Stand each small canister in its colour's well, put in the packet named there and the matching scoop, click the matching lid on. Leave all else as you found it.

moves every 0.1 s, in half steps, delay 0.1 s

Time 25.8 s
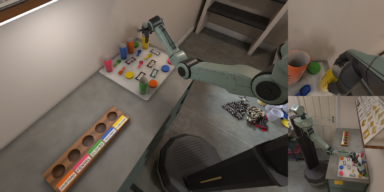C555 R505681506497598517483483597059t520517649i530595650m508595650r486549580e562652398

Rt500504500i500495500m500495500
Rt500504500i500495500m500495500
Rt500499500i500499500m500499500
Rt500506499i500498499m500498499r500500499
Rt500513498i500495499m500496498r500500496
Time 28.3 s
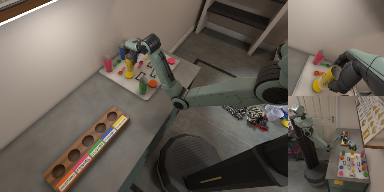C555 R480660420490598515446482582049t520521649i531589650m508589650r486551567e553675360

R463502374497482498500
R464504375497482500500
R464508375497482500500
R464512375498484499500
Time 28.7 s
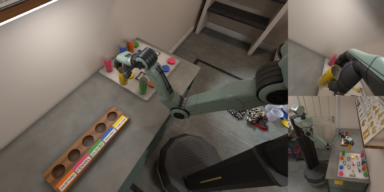C555 R471661392488598514436482575049t520521649i531589650m508589650r486551567e551677347

R464516375498484499500
R463522377498482499500
R466526384500484500500
R470528395499486502500
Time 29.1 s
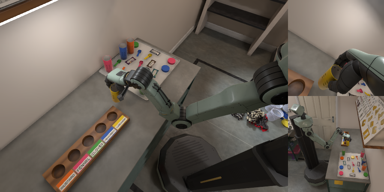C555 R463664364488599512427483566049t520521649i531589650m508589650r486551567e550679334

R477522416497488500500
R485514445
R491508471
R497502490499498502500
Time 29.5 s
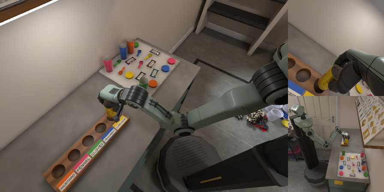C555 R458669346487599511422483560049t520521649i531589650m508589650r486551567e552680326

hold
hold
hold
R499506502498500496500
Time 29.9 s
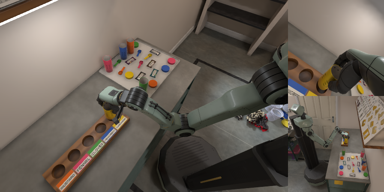C555 R458670344486599510421483559049t520521649i531589650m508589650r486551567e552680326

R499514504495500494500
R499522504496500495500
R499526504498500496500
R500530503
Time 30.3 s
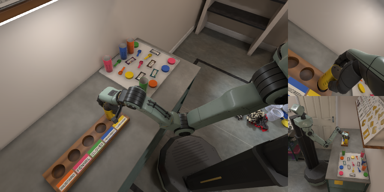C555 R457673345489599508421487560049t520521649i531589650m508589650r486551567e552680326

R502532501
R500524500
R500512500
R500504500
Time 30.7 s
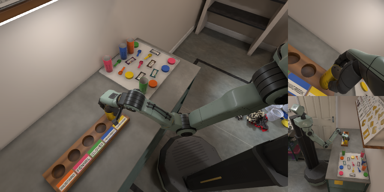C555 R458679345491599507421488560049t520521648i531589650m508589650r486551567e555682327

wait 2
Rt501508499i499496499m500497499
Rt500500501i500499500m500499500
Rt500499500i500501500m500501500
hold
Rt500500499i500501500m500501500
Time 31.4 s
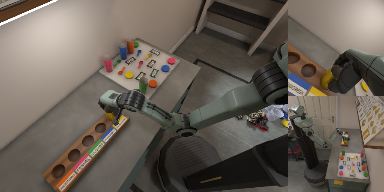C555 R458679345490599507421488560052t520519649i531590650m508589650r486551567e555682327

Rt500499500i500501500m500501500
Rt500496500i500506500m500506500r500500501
Rt500493500i500508500m500508500r500498506
Rt500496500i500506500r500499506
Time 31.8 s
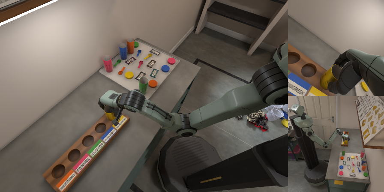C555 R458680345490599507421488560059t520516648i531595650m508594650r486551568e555682327

Ri500502500r500499507
Rt500501500r500499506
Rr500499505
Rr500499503
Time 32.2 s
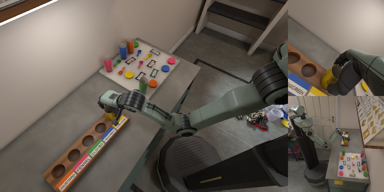C555 R458680345490599507421488560065t520514648i531598650m508598650r487549577e555682327

hold
Rr500500501
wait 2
R500482500t500497500i500503500m500503500
R505462504t500495500i500504500m500504500
R517448517m500504500
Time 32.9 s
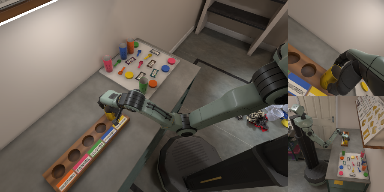C555 R458678345490599507421488560066t520514648i531599650m508599650r486549580e554682327

R530446537
R553458563502500501500
R573476587502498501500
R585490598502498501500
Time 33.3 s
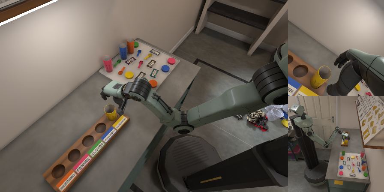C555 R465667353489599508421487560074t520510648i531602650m508603650r486549580e553680331

R587498602502498501500
R587506602502498501500
R586508599
R582506594502500501500
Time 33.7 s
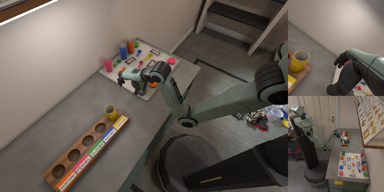C555 R481666373487599509420485558074t520509648i531602650m508603650r486549580e564686342

R571504583
R551504559503500500500
R529502536
R511500515
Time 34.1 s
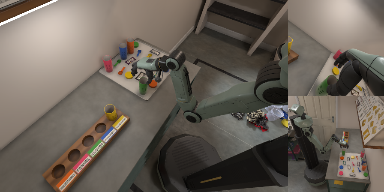C555 R499668393486599509419483557074t520509648i531602650m508603650r486549580e573688349

R504500505
R500500500500500500500
hold
hold
R501512498
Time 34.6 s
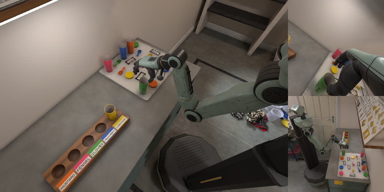C555 R500668395486599510419483557074t520509648i531602650m508603650r486549580e574688350

R504524498
R504536498
R503544500
R501546498
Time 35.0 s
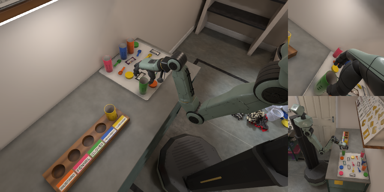C555 R501673395486599510419483557074t520509648i531602650m508603650r486549580e578690347

R500540500
R500526500
R500514500
hold
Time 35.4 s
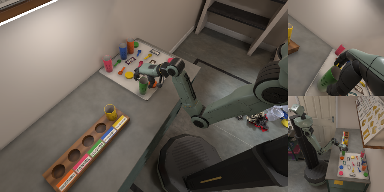C555 R501681395486599510419483557074t520509648i531602650m508603650r486549580e584693343

hold
hold
Rt500505500i500497500m500496500
Rt500507500i500496500m500495500
Ri500496500m500495500
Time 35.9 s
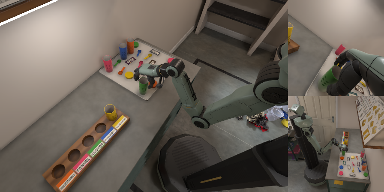C555 R501682395486599510419483557072t520510648i531602650m508602650r486549580e585693343

Rt500505500i500495500m500495500
Rt500504500i500495500m500495500
Ri500495500m500495500
Rt499504500i500495500m500495500
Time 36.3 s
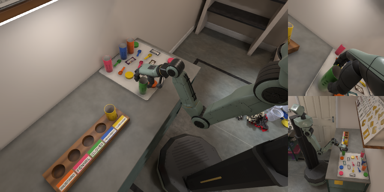C555 R501682395486599510419483557058t520518648i531595650m508595650r486549580e585693343

Ri500494500m500495500
Rt500499500i500494500m500495500
Rt501500500i500499500m500499500
Rt501507499i500498499m500498499r500500499
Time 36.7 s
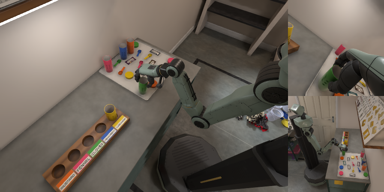C555 R501682395486599510419483557052t519518649i531589650m508590650r486549580e585693343

Rt501515499i499496499m500496499r500500496
Rt501517498i499493499m500494498
Rm500493498r500500496
R501494498t500516498i499491499m500491498r500500497
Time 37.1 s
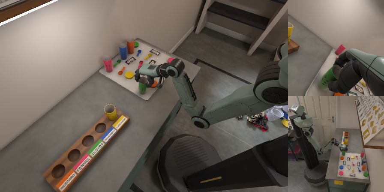C555 R501682395486599510419483557050t520521649i531589650m508590650r486549576e585693343

R501480496r500500497
R505466476r500501497
R509460447
R506464420m500493498r500501497
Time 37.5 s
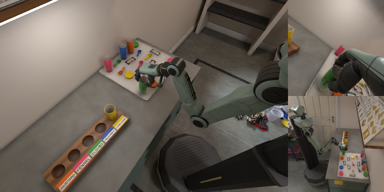C555 R502678393486599510419483557049t519520649i531588650m508589650r486549572e583692343

R494474399
R480484392r500501497
R462488396
R447488403498502499500
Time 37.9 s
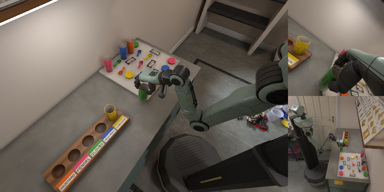C555 R500672372486598510420482557049t519520649i531588650m508589650r486550569e580692337

R435488402
R426488397
R417488396
R412488400
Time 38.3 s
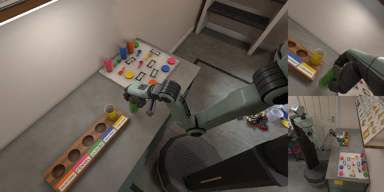C555 R486669350487599510420483558049t519520649i531588650m508589650r486551568e569689328

R408488406
R404488411499500502500
R398488419
R392488427499500502500t502517497r500501499
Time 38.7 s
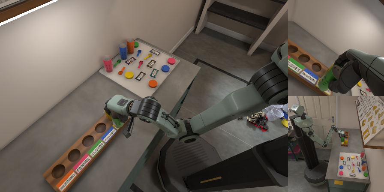C555 R466666329487599511421484558049t519520649i531588650m508589650r486551568e554681318

R390492438
R391496449
R409504462
R431514472499500504500
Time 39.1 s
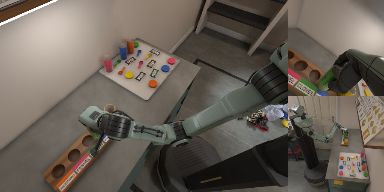C555 R442665314488599511421484559049t519521649i531588650m508589650r486552567e539668310

R457522484
R480524493
R494518501
R499508504499500502500
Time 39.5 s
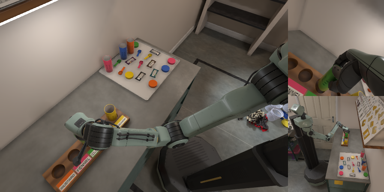C555 R431669309487599511421483559049t519521649i531588650m508589650r486552567e535664307

R500502503
hold
hold
R500504500
